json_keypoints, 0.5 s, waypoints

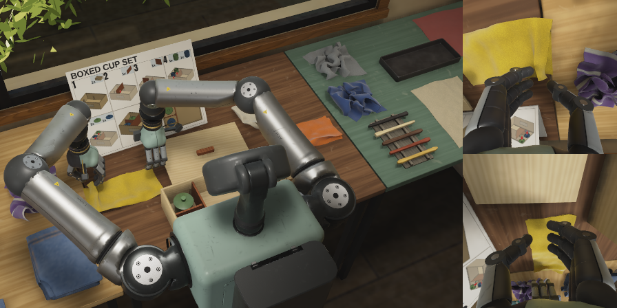R 588 51 78, -8 10 -99, -100 -1 8, 24, tips 0 -22 145, 23 20 146, 0 20 146, -23 20 147. L 600 249 71, 0 -5 -100, 26 97 -5, 22, tips 0 21 145, 23 -19 147, 0 -19 147, -23 -19 146. Base. Camera -522 378 1554, 55 -30 -78, -42 -91 5
{"right": {"points": [598.3, 39.0, 196.6, 610.4, 51.2, 75.8, 566.5, 50.6, 79.4], "thumb": [0.0, -21.7, 144.8], "index": [23.0, 20.0, 146.3], "middle": [0.0, 20.1, 146.2], "ring": [-23.0, 20.3, 146.6]}, "left": {"points": [600.5, 255.0, 191.3, 605.4, 268.9, 70.4, 594.7, 228.6, 72.6], "thumb": [0.0, 20.6, 144.9], "index": [23.0, -18.8, 146.6], "middle": [0.0, -18.8, 146.6], "ring": [-23.0, -18.5, 146.3]}, "base": [0.0, 0.0, 0.000]}

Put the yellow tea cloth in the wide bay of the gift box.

{"right": {"points": [577.3, -22.3, 233.3, 593.7, -1.1, 114.1, 548.4, -1.9, 116.4], "thumb": [0.0, -22.4, 144.5], "index": [23.0, 20.1, 146.2], "middle": [0.0, 20.8, 146.1], "ring": [-23.0, 20.4, 146.6]}, "left": {"points": [594.6, 239.3, 210.8, 608.4, 249.1, 90.1, 576.5, 220.8, 91.8], "thumb": [0.0, 21.0, 144.9], "index": [23.0, -18.9, 146.6], "middle": [0.0, -19.4, 146.6], "ring": [-23.0, -18.7, 146.2]}, "base": [0.0, 0.1, 0.000]}
